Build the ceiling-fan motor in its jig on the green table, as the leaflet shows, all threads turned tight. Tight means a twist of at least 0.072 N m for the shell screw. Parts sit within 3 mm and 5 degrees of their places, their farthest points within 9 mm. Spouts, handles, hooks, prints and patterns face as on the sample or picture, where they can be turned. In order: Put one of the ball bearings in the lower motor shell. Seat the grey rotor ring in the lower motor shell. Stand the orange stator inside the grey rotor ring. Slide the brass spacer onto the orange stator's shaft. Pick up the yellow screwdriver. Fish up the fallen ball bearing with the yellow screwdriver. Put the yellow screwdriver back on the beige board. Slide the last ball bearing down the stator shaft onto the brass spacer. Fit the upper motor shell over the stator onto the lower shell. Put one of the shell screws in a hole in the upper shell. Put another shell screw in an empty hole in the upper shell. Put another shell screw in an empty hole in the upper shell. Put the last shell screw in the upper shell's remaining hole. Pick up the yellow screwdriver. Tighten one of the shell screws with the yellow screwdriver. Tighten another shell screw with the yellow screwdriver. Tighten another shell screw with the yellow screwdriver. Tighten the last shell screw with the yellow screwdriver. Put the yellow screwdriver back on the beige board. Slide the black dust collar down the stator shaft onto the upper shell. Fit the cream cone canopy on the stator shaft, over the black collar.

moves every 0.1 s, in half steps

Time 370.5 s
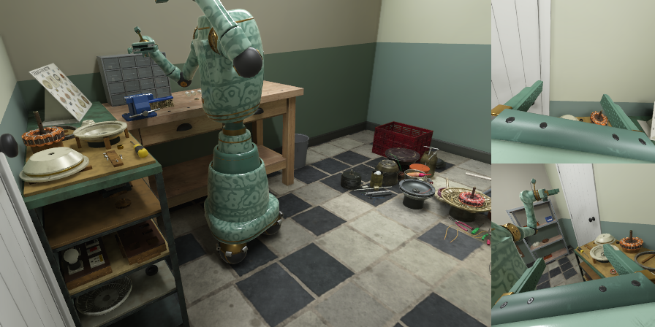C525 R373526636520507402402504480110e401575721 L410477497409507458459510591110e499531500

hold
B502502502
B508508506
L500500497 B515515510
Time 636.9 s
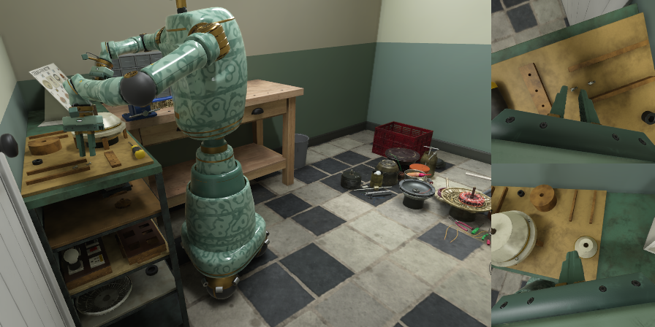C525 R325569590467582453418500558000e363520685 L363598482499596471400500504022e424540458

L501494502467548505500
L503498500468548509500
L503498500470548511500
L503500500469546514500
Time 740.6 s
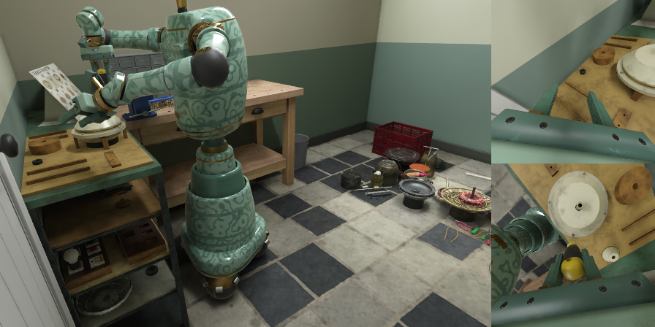C525 R356549558501600498400501492032e333510626 L363568474413548512534541584056e476526440

R500508500501620502500
R498508501501618502500
R498508501501620502500
R498508501501620502500
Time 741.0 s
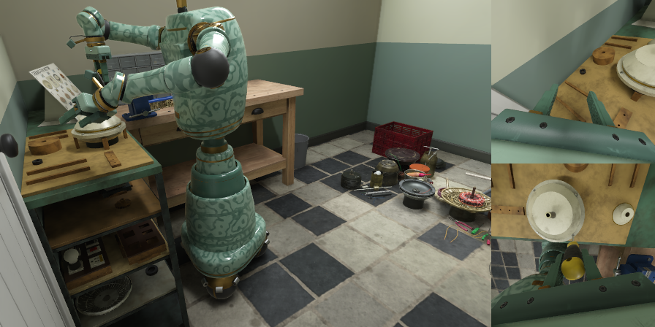C525 R356549558500600499423500564032e334500627 L363568473413548512534541584056e476526440

R498508501501620502500
R498508501501622502500
R497508503501620502500
R497508503501620502500
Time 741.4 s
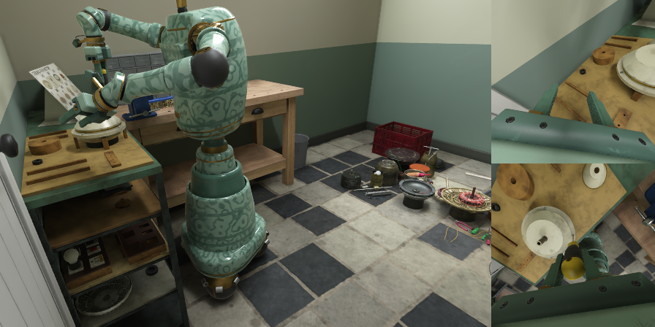C525 R356550558499600500500500600032e337490628 L363568473413548512534541584056e476526440

R498508501503620503500
R500508503504622502500
R498508504503620500500
R498508504503620500500
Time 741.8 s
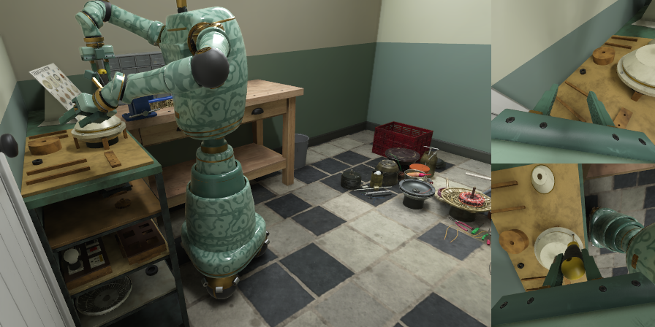C525 R356550558500600502584499554032e341481627 L363568473413548512534541584056e476526440

R500508503503620500500
R500508503504620502500
R500508503503622500500
R498508504503622500500e520468493
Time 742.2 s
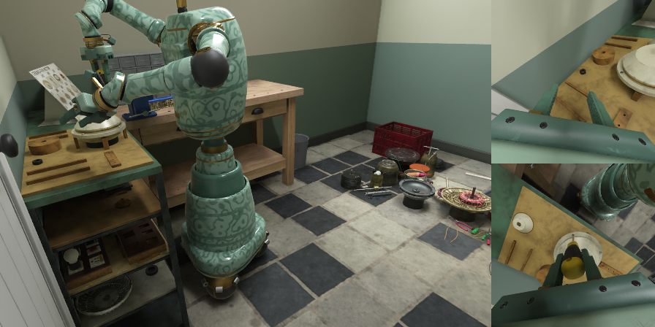C525 R356550558501600502595499469032e346472626 L363568473413548512534541584056e476526440

R498508504503620500500e510484494
R498506504503612500500e504494499
R500498503502572499500
R501488504502520499500e497504505
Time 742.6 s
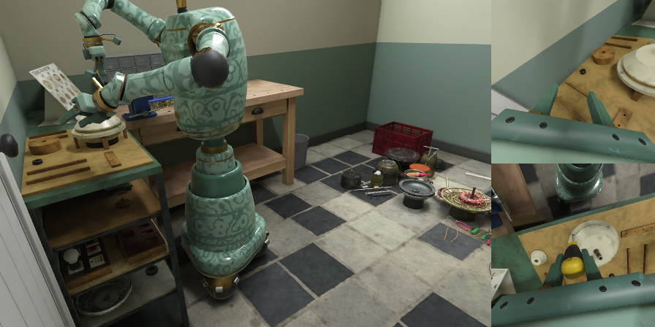C525 R356550558503600501550500413032e348469626 L362568473413548512534541584056e476527440

R501488504503458500500
R501494502501410502500
R500500500500390500500
R500500500500386497500
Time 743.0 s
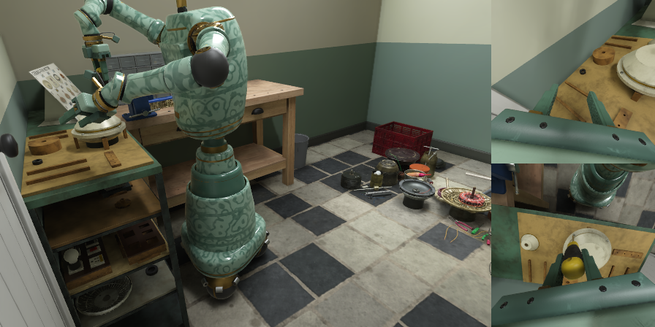C525 R356548558502600503582500443032e343476627 L363568473413548512534541584056e476526440

R500498500502384499500
R500498500500384500500
R501500502499386498500
R501500502499386498500
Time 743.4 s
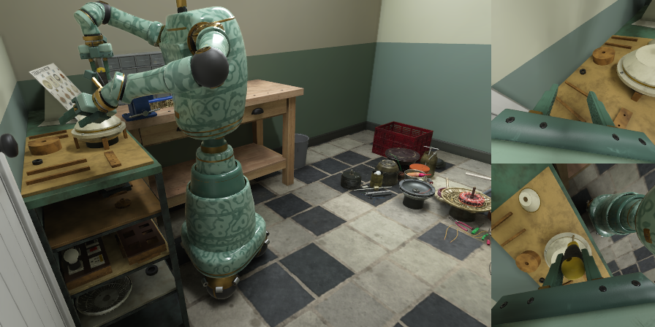C525 R356548558500600503593498537032e338486627 L363568473413548512534541584056e476526440

R500500500500384500500e487532503
R502500499500386500500
R503498500500384500500
R501498502500384500500
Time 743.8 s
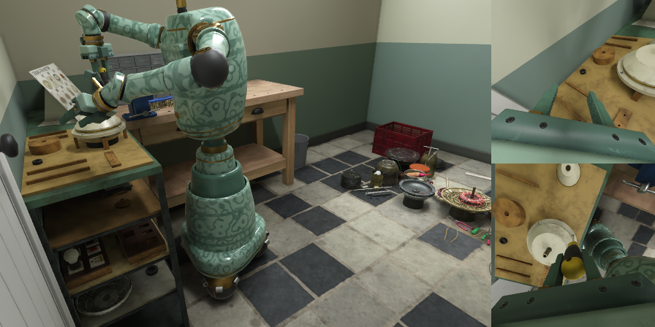C525 R356548558499600502531499595032e336494627 L363568473413548512534541584056e476526440

R501500502500386500500
R501500502500384500500
R500500500500384500500
R500500500502386499500
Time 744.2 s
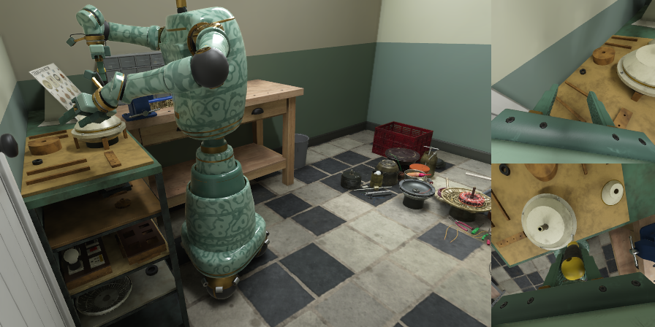C525 R356548558498600500448499585032e333503626 L362568473413548512534541584056e476526440

R503500500502384499500
R503498500499384498500
R500498500499384498500
R500500500500384500500e499532490
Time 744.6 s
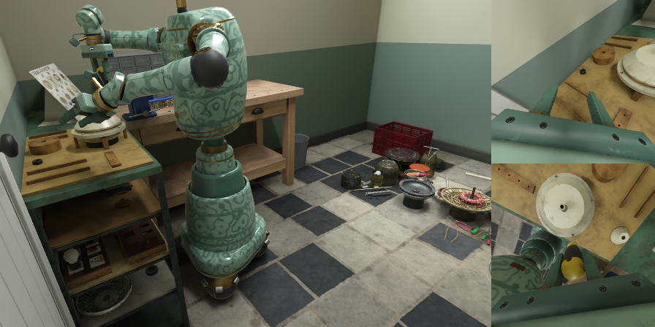C525 R356548558500600499401500515032e332513625 L362568473413548512534541584056e476526440

R502502499500384500500e499518498
R503502500500392500500e500510500
R501508502500434500500e500506503
R501514502500476500500e500506503
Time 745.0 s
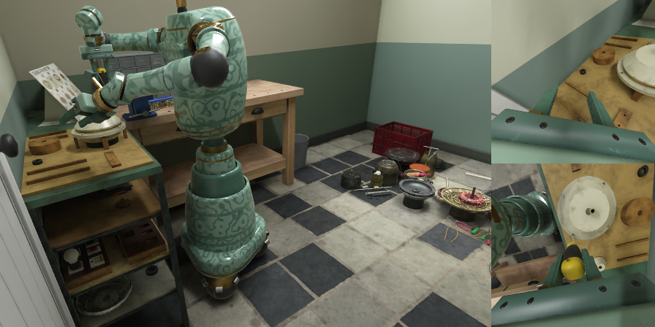C525 R356549558501600499415500448032e332516624 L362568473413548512534541584056e476526440

Re500504503
R500508500
hold
hold
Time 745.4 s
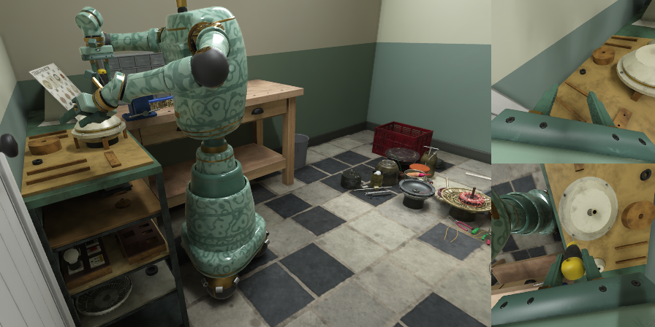C525 R356549558501600499417500444032e332516624 L363568473413548512534541584056e476526440

R498508501500550500500
R498508501500600500500
R500508500500616500500
R500508500501620502500
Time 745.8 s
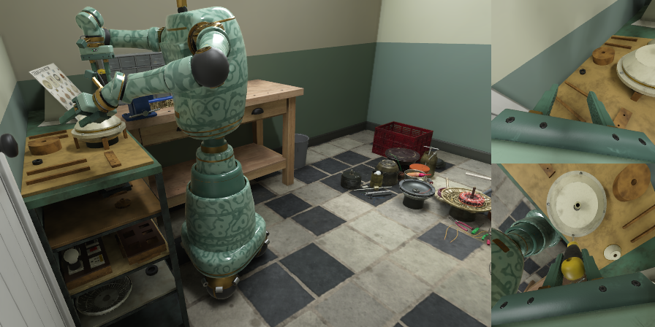C525 R356549558501600498400501497032e333509626 L363568474413548512534542584056e476526440

R500508500501622502500
R498508501501620502500
R498508501501620502500
R498508501501622502500
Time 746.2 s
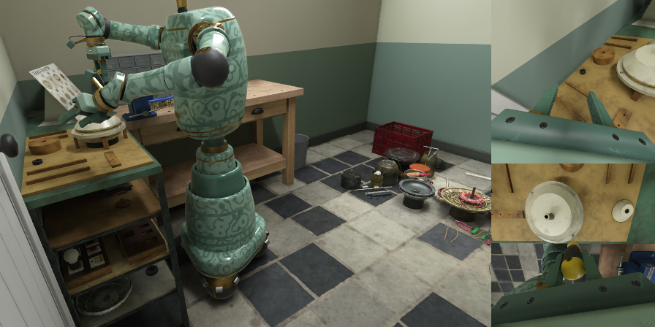C525 R356550558500600499435500576032e334499628 L363568474413548512534541584056e476526440

R500508503501620502500
R500508503501620502500
R498508501501618502500
R498508501503618500500
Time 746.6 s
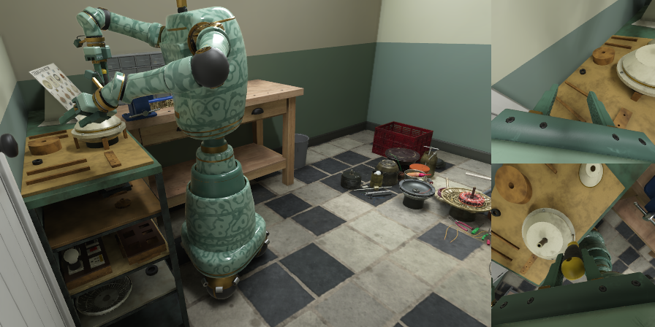C525 R356550558499600500507500600032e337489628 L363568473413548512534541584056e476526440

R498508501503620500500
R500508503504622502500
R500508503503620500500
R498508504503620500500
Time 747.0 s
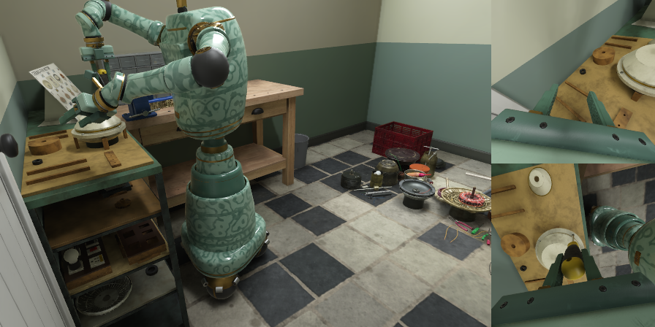C525 R356550558500600502587499549032e341480627 L363568473413548512534541584056e476526440

R500508503503620500500
R501508504503620500500
R501508504503620500500
R500508503503620500500e519472489
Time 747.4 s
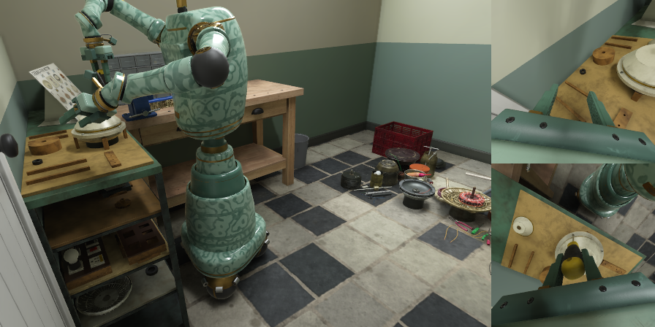C525 R356550558502600501593499463032e346471626 L363568473413548512534541584056e476526440

R500508503504620499500e506492495
R500506503502612499500e498502501
R501498504502570499500
R501488504502520499500
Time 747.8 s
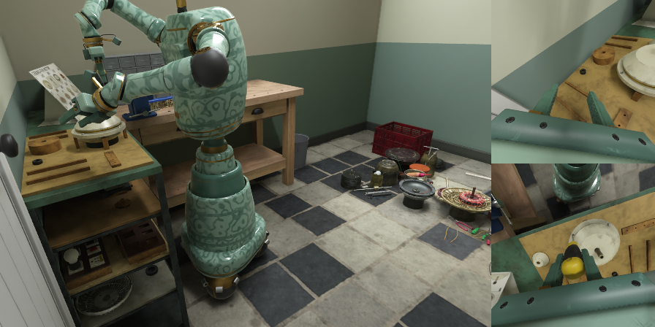C525 R356550558503600501545500410032e348469626 L362568473413548512534541584056e476526440

R501488502502458499500
R501494502502410499500
R498498501500388500500
R500498500500386500500
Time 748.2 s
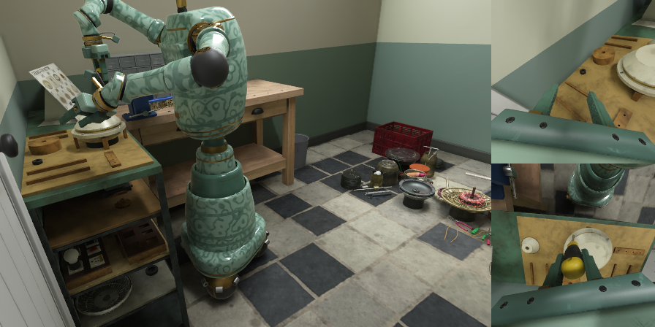C525 R356548558503600503585499447032e344475627 L362568473413548512534541584056e476526440

R501500502500386500500
R501500502500384500500
R500500500500384500500
R500500500500384500500
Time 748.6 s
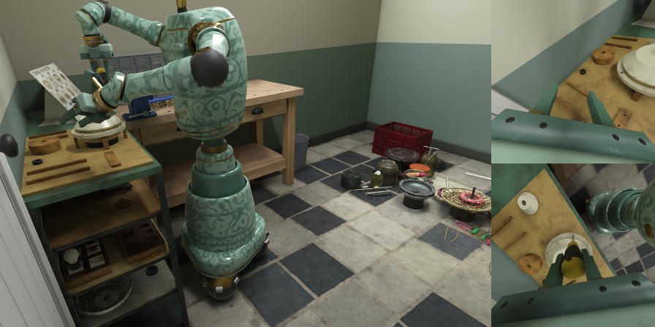C525 R356548558500600503595499531032e339485627 L362568473413548512534541584056e476526440

R501498502499384498500e487534503
R501498502502384499500
R503498500500384500500
R502500499499386498500
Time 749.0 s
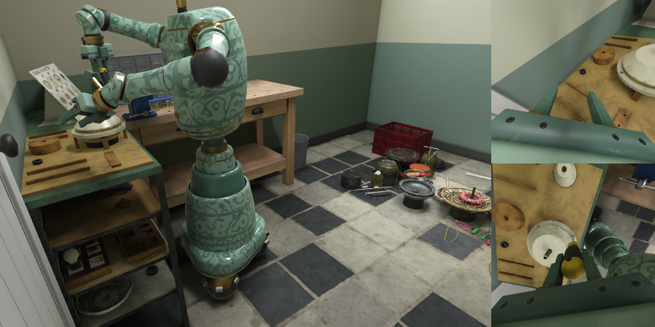C525 R356548558499600502537498593032e336493627 L362568473413548512534541584056e476526440

R500500500500386500500
R500500500500384500500
R501500502500384500500
R501500502500384500500
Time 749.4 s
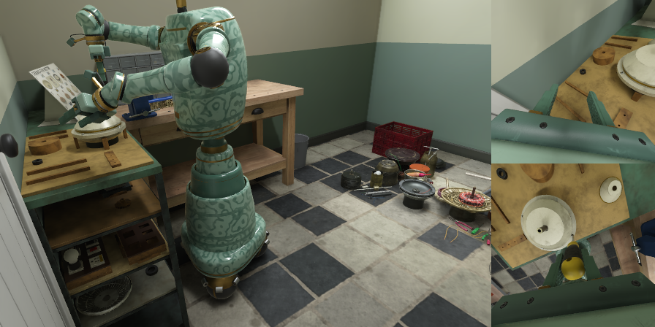C525 R356548558498600500452499588032e334503626 L362568473413548512534541584056e476526440

R500498500500386500500
R500498500502386499500
R502500499502386499500e495552488
R503500500499384498500e498540494
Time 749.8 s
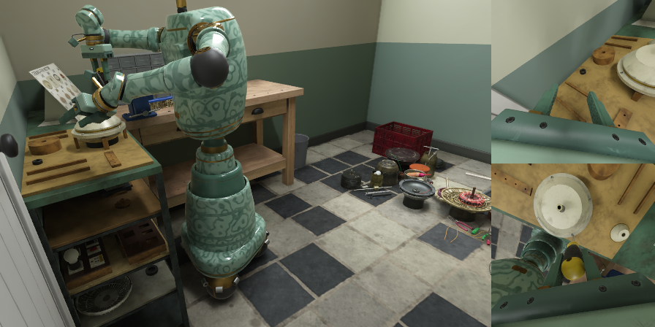C525 R356548558499600499405500531032e332513625 L362568473413548512534541584056e476526440

R503500500499384498500e500516497
R501502502500394500500e500510500
R500510500500434500500
R500514500500476500500
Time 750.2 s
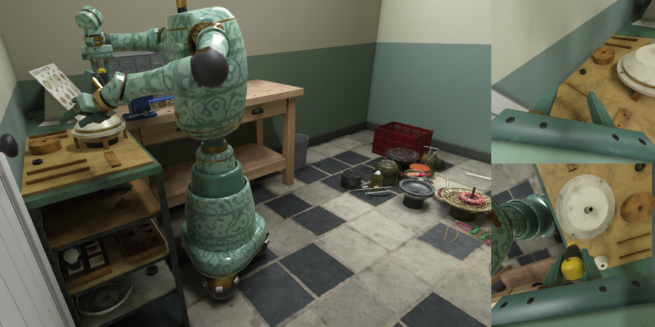C525 R356549558501600498413501451032e332517624 L363568473413548512534541584056e476526440

R500510500
R501508502
hold
hold
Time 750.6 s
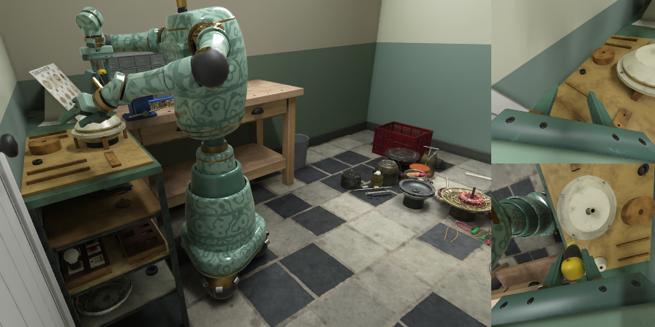C525 R356550558501600498414500449032e332517624 L363568473413548512534541584056e476526440

R498508501500550500500
R500508503500598500500
R501508502500618500500
R500508500503620500500
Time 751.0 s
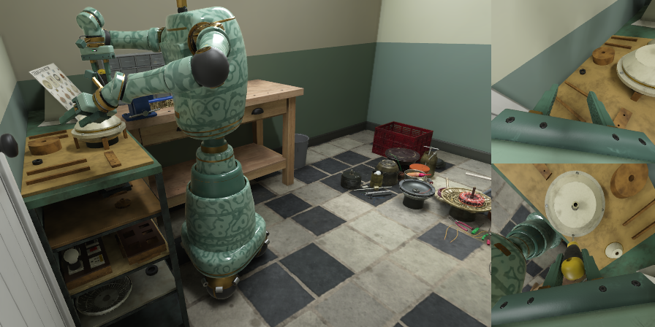C525 R356550558500600498400500503032e333511626 L363568474413548512534542584056e476526440

R500508500503620500500
R498508501501620502500
R500508503501622502500
R498508501501620502500
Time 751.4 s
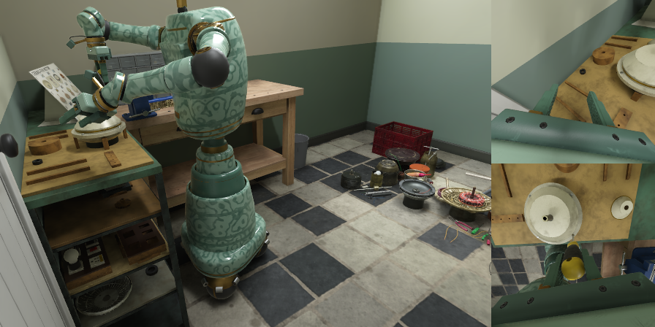C525 R356550558499600499440500580032e334500628 L363568474413548512534541584056e476526440

R498508501501620502500
R498508501501620502500
R500508503501618502500
R498508501503620500500
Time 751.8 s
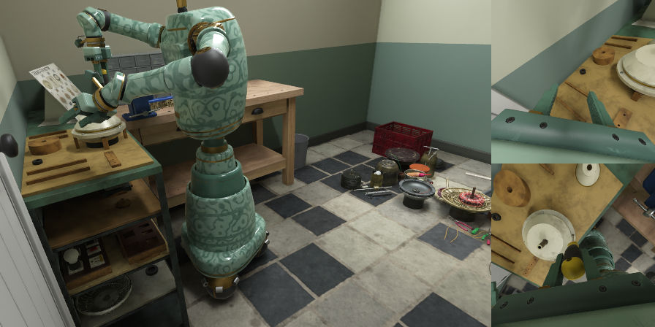C525 R356550558499600501523500597032e337491628 L363568473413548512534541584056e476526440

R498508501503620500500
R500508503503620500500
R498508504503620500500
R498508504503620500500
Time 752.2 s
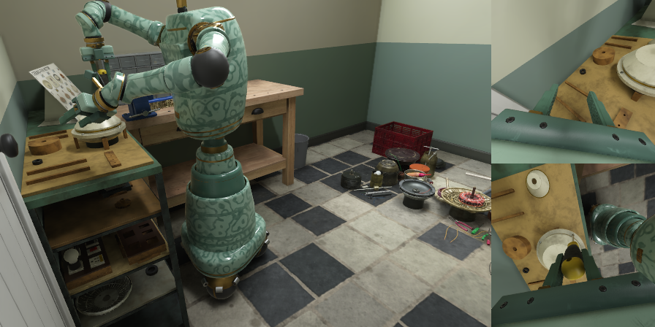C525 R356550558500600502590499544032e340481627 L363568473413548512534541584056e476526440

R500508503503622500500
R500508503503622500500
R500508503503620500500
R500508503503620500500
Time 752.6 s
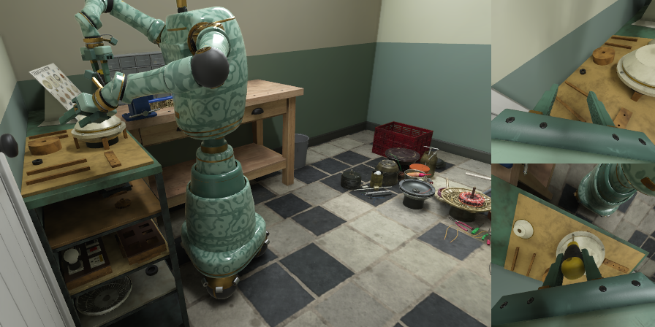C525 R356550558502600502595499468032e346472626 L363568473413548512534541584056e476526440

R500508503503620500500e512482495
R500506503502612499500e501498502
R498498504502570499500
R501488504502520499500e495506507
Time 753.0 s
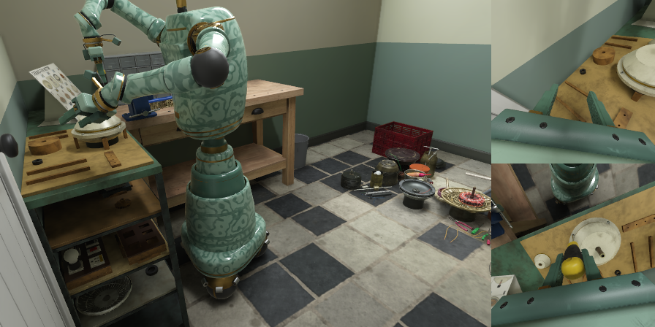C525 R356550558503600501542500409032e348469625 L363568473413548512534541584056e476526440

R503488503503458500500e478530508
R501494502500410500500
R498498501500390500500
R500498500500386500500
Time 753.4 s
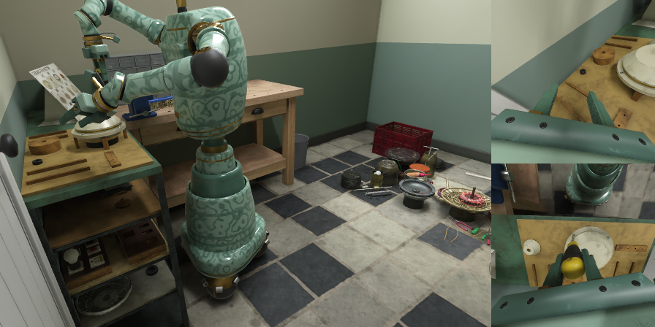C525 R356548558502600503582500442032e343477627 L362568473413548512534541584056e476526440

R502500499500384500500
R501500502500384500500
R501500502502386499500
R501500502502384499500
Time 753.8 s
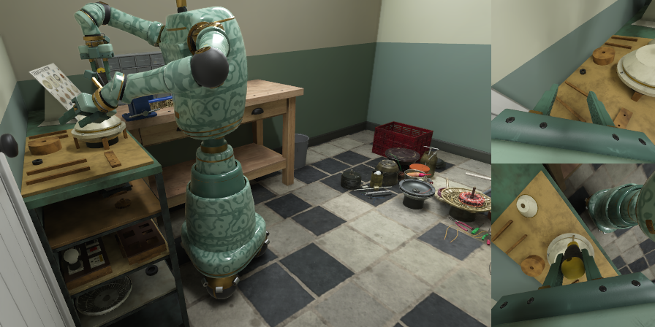C525 R356548558500600503599499515032e338486627 L362568473413548512534541584056e476526440

R500498500499384498500e489532502
R500498500499384498500
R501500502500386500500
R503500500500384500500
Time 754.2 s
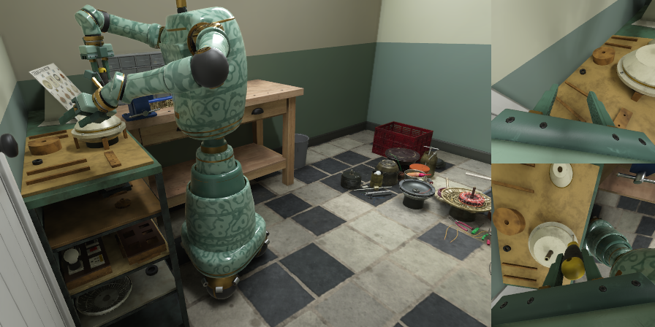C525 R356548558499600502543498590032e336494627 L362568473413548512534541584056e476526440

R503500500500384500500
R501498502500384500500
R500498500500384500500
R500500500500384500500
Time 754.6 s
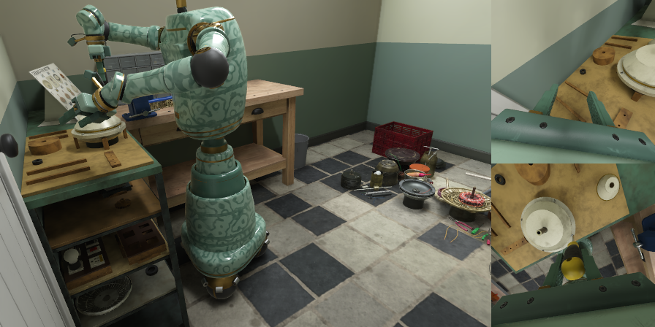C525 R356548558498600500458499591032e333503626 L362568473413548512534541584056e476526440

R501500502499384498500e495554491
R501500502500384497500
R500500500500386500500e498536491
R502500499500386500500e499520496
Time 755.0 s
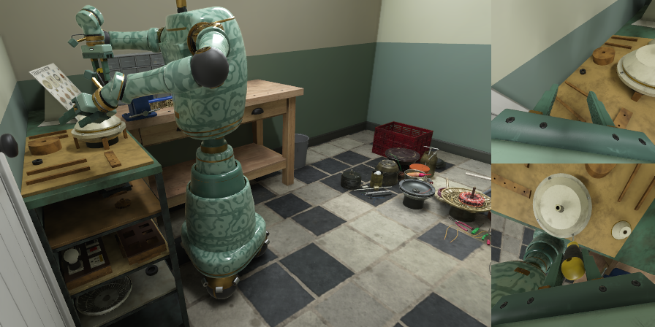C525 R356548558500600499403500526032e332514625 L362568473413548512534541584056e476526440

R502500499500386500500e500512497
R501502502500394500500e500506500
R501508502500434500500
R500514500500476500500
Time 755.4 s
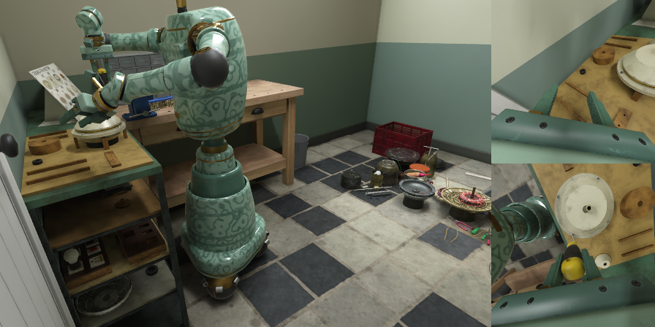C525 R356549558501600498410500456032e332516624 L362568473413548512534541584056e476526440

R500510500
R501508502
hold
hold
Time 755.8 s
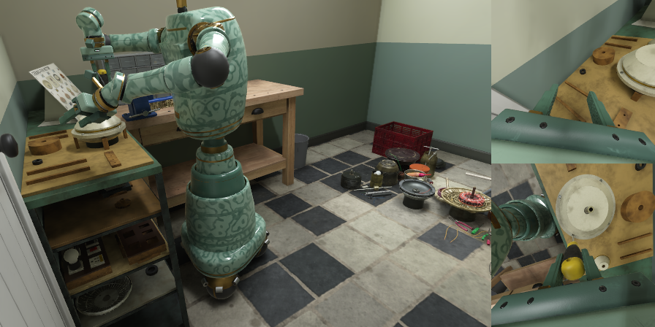C525 R356550558501600498411500454032e332517624 L363568473413548512534541584056e476526440

R498508501502550499500
R501508502500598500500
R501508502501618502500
R500508500503620500500
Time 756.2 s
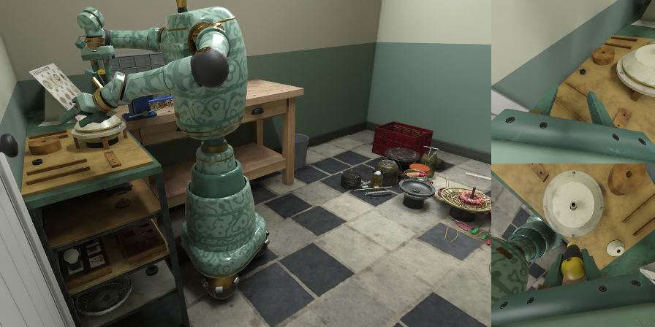C525 R356550558500600498400500509032e333510626 L363568474413548512534542584056e476526440

R498508501502620499500
R500508503501618502500
R500508503501620502500
R498508501503620500500
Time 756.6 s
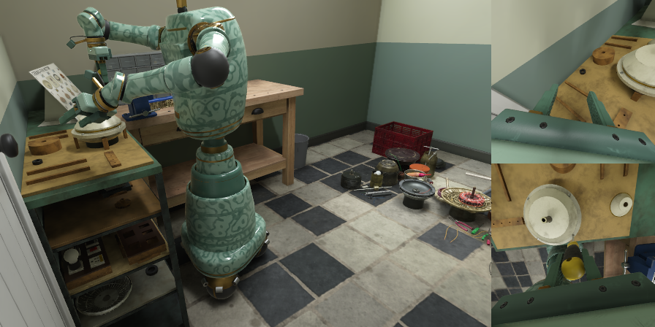C525 R356550558499600499444500583032e334500628 L363568474413548512534541584056e476526440

R498508501503620500500
R500508503501620502500
R500508503501620502500
R498508501503620500500
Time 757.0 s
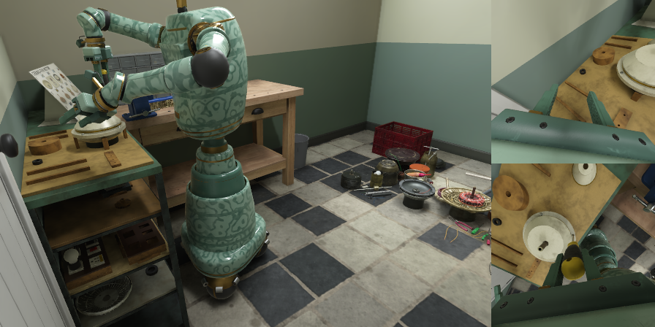C525 R356550558499600500528500596032e337490628 L363568474413548512534541584056e476526440

R498508501503620500500
R500508503503620500500
R498508504503620500500
R498508504503620500500
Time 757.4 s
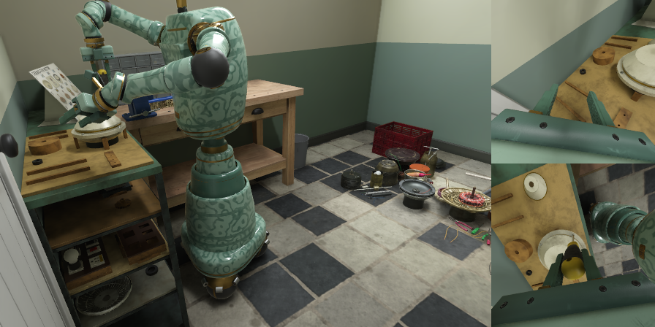C525 R356550558500600502592499539032e341481627 L363568473413548512534541584056e476526440

R500506503503620500500
R500506503503620500500
R500506503504620499500
R500506503503622500500e521468490
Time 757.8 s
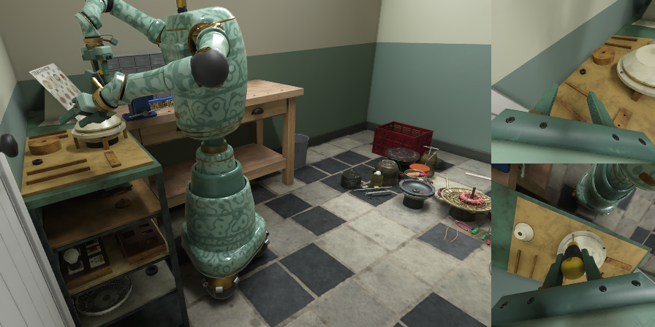C525 R356550558502600502588499453032e346472626 L363568473413548512534541584056e476526440

R501506504503620500500e510486496
R501506504502612499500e498502504
R500496506502572499500
R501488504502520499500
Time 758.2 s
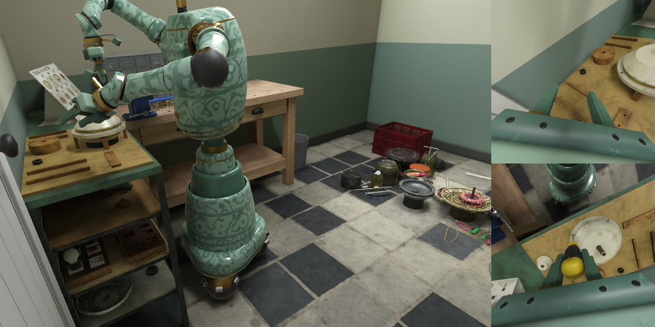C525 R356550558503600500534500406032e347470626 L362568473413548512534541584056e476526440

R501488502503458500500
R500494500503410500500
R500498500500388500500
R498500501499384498500
